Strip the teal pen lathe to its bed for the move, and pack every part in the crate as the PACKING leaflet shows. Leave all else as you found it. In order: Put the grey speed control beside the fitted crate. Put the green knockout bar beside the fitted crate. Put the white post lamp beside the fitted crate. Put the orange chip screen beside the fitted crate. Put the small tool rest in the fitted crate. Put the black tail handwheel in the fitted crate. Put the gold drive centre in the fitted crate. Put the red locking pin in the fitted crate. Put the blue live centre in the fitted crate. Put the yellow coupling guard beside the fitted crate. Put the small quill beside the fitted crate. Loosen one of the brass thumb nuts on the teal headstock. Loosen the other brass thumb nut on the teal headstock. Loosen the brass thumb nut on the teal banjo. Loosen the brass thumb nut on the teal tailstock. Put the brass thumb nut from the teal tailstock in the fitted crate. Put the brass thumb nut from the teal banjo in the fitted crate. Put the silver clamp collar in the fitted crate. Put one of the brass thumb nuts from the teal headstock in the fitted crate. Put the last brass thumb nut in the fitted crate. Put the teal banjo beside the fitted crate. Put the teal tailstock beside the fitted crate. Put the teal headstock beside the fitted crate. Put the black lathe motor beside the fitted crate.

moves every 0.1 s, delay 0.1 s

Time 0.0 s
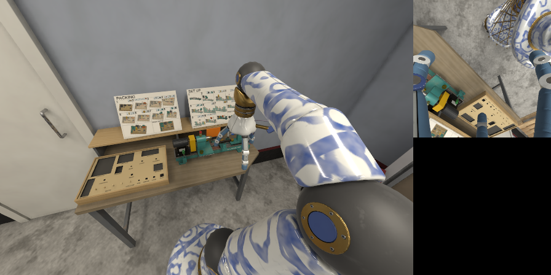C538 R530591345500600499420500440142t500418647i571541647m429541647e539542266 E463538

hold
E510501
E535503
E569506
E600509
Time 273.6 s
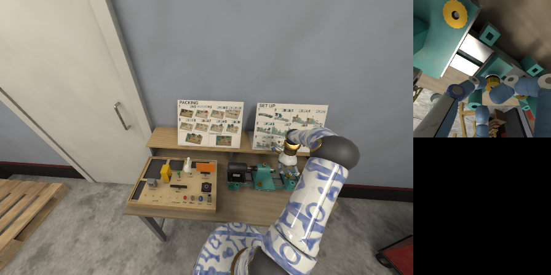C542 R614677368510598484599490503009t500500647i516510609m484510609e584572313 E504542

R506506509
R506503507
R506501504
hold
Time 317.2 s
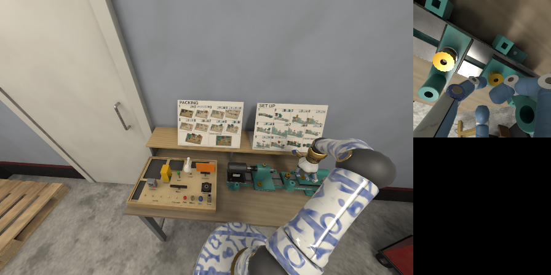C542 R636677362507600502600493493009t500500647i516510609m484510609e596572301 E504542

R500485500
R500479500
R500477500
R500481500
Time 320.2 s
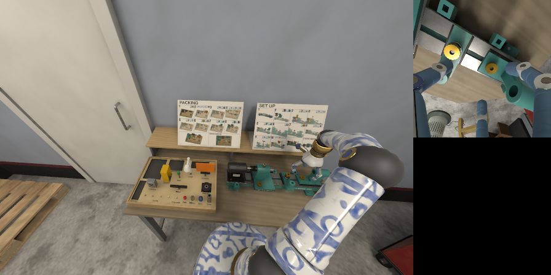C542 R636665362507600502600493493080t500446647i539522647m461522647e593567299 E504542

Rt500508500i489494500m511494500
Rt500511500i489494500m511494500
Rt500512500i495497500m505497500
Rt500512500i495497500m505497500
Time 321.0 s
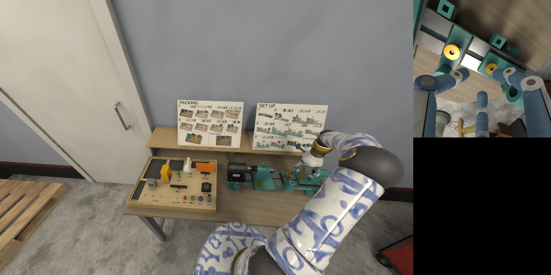C542 R636665362507600502600493493039t500469646i522513646m478513646e593567299 E504542

Rt500507499i495497498m505497498
Rt500500501i505502502m495502502
Rt500500501i504502501
Rt500499501
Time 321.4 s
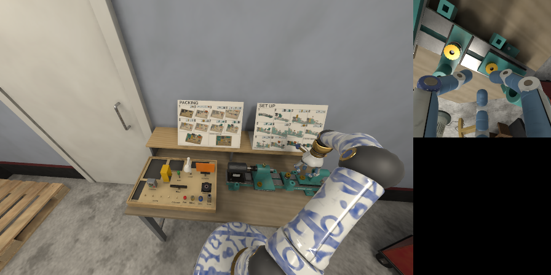C542 R636665362507600502600493493031t500474646i520511646m481511646e593567299 E504542

hold
hold
R506503500500501501500
R512507501499503503500e513515502
R517512502499504505500
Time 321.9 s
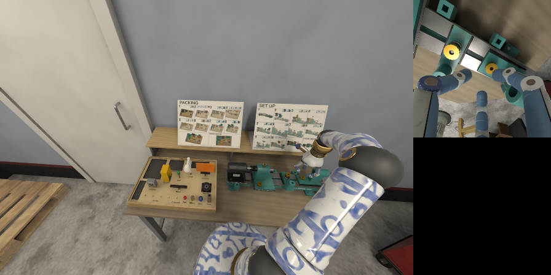C542 R637666362506600502600494492036t500474647i523513647m478512647e594568299 E504542

R517514502499504505500
R511513502499503503500
R505510501
R501506500
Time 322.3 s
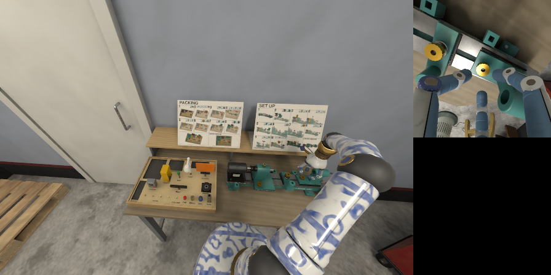C542 R643672363500600499599500487036t500474647i523513647m478512647e600578302 E504542

hold
hold
hold
R500506500
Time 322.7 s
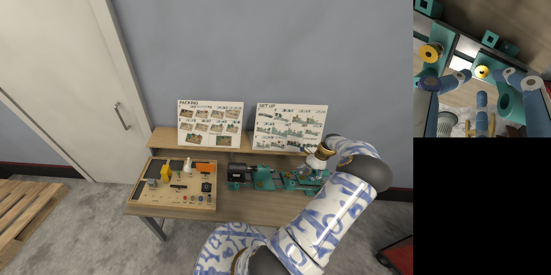C542 R643673363500600500599500487036t500474647i523513647m478512647e600578302 E504542

R500514500501501500500
R500518501
R500517501
R499514500
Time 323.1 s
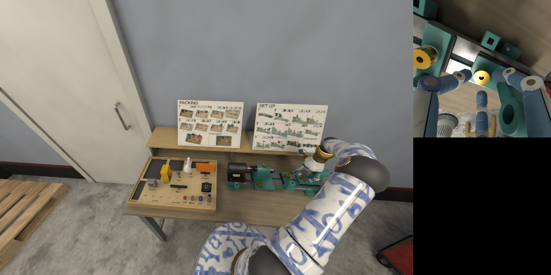C542 R643679363500600500599500486036t500474647i523513647m478512647e601581303 E504542

R499511500
R500507499
hold
hold
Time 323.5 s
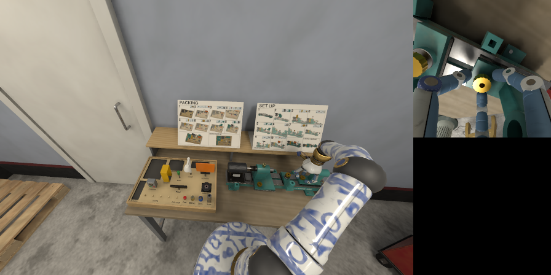C542 R643683363500600500599500486036t500474647i523513647m478512647e602582303 E504542

Rt500503500i498499500m503499500
Rt500506500i496498500m505498500
Rm505497500
Rt500506500i496498500m505497500
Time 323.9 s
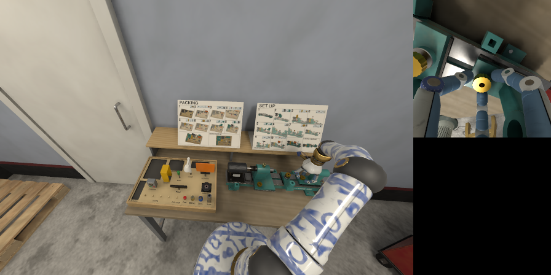C542 R643683363500600501599500486029t500478647i520512647m481511647e602582303 E504542

Rt500501500i496498500m502499500
Ri496497500m500500499
Rt500503499i499499500m503498499
Rt500516493i485491491m518489490
Rt500525487i474485482m529483481
Rt500525487i473485481m529483480
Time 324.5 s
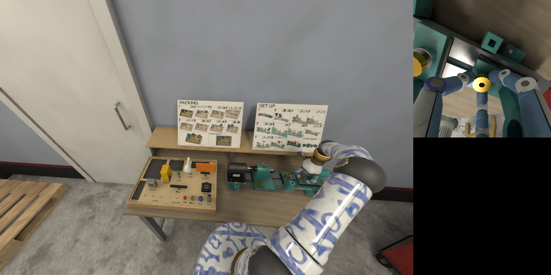C542 R643683363500600501599500486023t500480647i517510647m483510647e602582303 E504542

Rt500524487
Rm528483480
hold
hold
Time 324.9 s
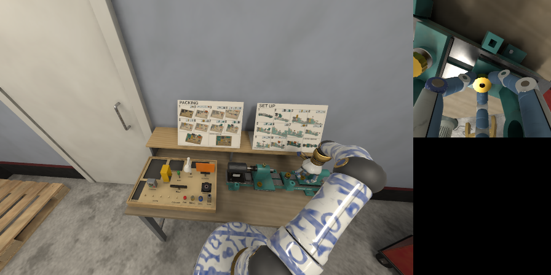C542 R643683363500600500599500486021t500482646i516509646m484510646e602582303 E504542

R500498501500497500500
R500498501500494500500
R501497500500492500500t500525486i473484480m530482478
R500496500500492500500t500527484i470481477m533481475
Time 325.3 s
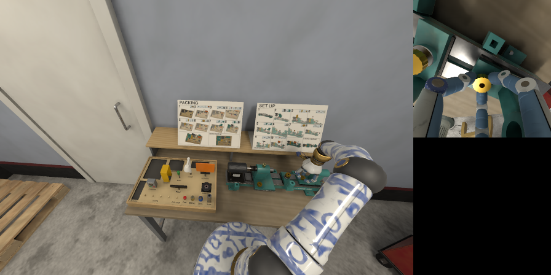C542 R643683363500600500600500492021t500482646i515510646m483509646e602583303 E504542

R500493500500494499500t500530481i468479473m537480470
R500491500500496500500t500531479i467479471m538479468
R500489500500498500500i467479472
R500489500t500531480
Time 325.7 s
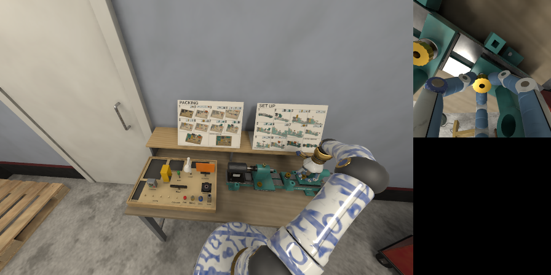C542 R643679363500600500600500500020t500483646i515510645m483509646e601581302 E504542

R499493500
hold
hold
hold
R500487499500499500500t500525485i473480478m534483475
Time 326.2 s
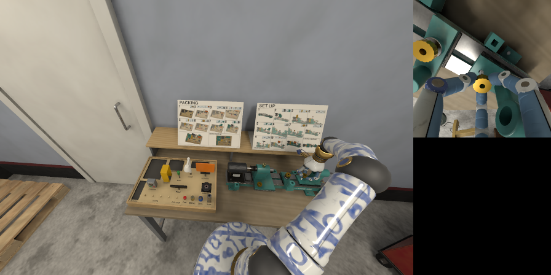C542 R643677363500600500600500500020t500483646i514510645m483509646e601580302 E504542

R499473499500498500500t500520489i478483484m528486482
R496458499500496500500t500517492i482485488m525488486e493482490
R491450499500494500500t500515493i483487490m521488488e490478488
R479451497500492500500t500514494i485489492m519489490e484471487
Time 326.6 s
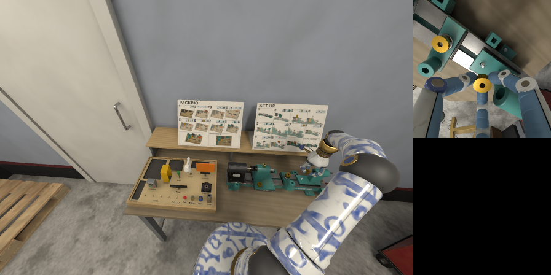C542 R642664363500600501600500504021t500482646i516509646m484510646e599575300 E504542

R465458496499489500500t500513494i486490492m517490491e479467486
R453473495499488500500i487491492m516491491
R447488494499488500500t500512495i487492493m515491492
R443498494499488501500i488492493
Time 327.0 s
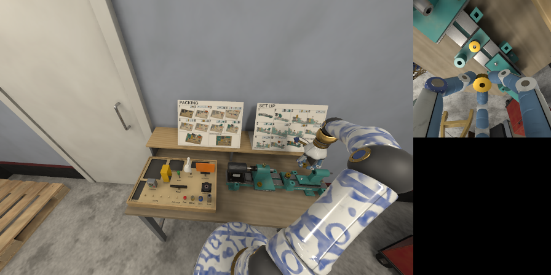C542 R626650361501600500598499520022t500481647i517509646m484510647e591562294 E504542

R442503494499488501500t500511495i488492494m514492493
R442505494500489501500
R442505493500489500500e478485492
R442504493499489500500m513492493e479487493
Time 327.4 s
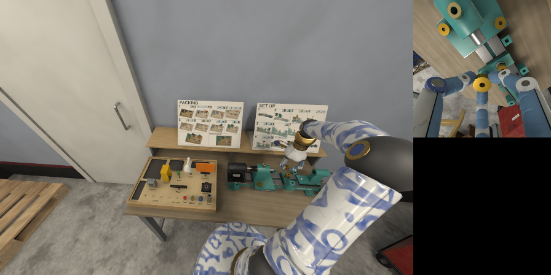C542 R598651358501600500592499538022t500481647i517509646m484510647e577550289 E504542

R443504494499489501500i489493494e480489496
R443505494500489501500e480490497
R442505493500488501500
R442504493499488501500
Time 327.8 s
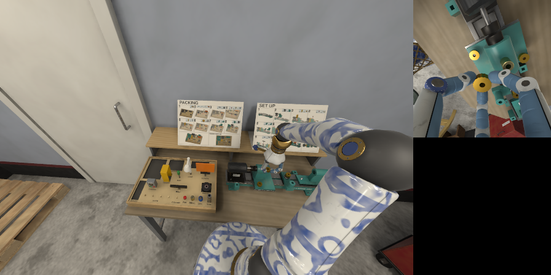C542 R577653355502600500586499551022t500481647i517509646m484510647e570546287 E504542

R442504494499489500500
R443504494500489500500
R443504493500489501500
R442504493499488501500e488500506
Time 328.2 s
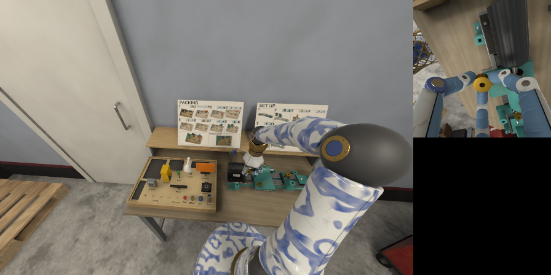C542 R553655352502600500576498565022t500481647i517509646m484510647e561544288 E504542

R442505494499488501500e489501509
R443505494500489500500e488502512
R443504493500489500500
R443504493500489501500
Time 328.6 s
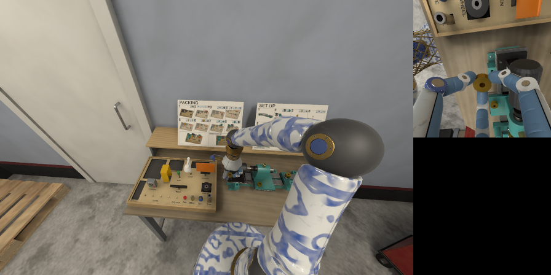C542 R528657350503600500564498577022t500481647i517509646m484510647e555544291 E504542

R442505493500489501500
R442505493499488501500
R442504493499488501500
R443504493500489500500e480512522
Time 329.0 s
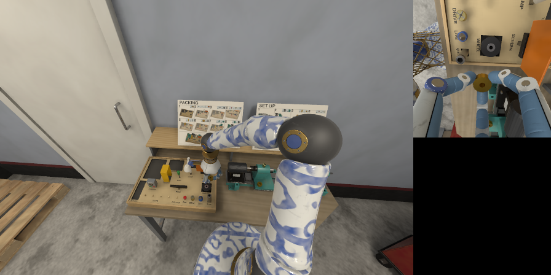C542 R504659346502600499550500587022t500481647i517509646m484510647e548546299 E504542

R443504493500489500500i488494494m512491493
R443504493500489501500
R443505493500489501500
R443505493500489501500
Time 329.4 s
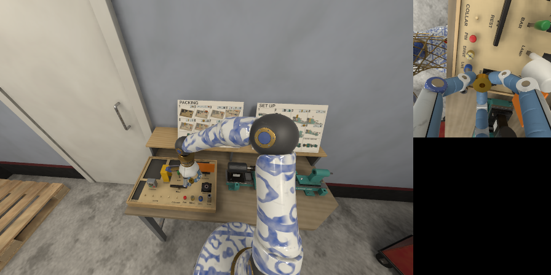C542 R479661343503600499535500594022t500481647i516510646m483509647e537552308 E504542

R443505493500489501500e468521518
R444506493500488501500e466524517
R445510494500489500500t500510496i490492495e463526514
R449520494500490500500e461529512
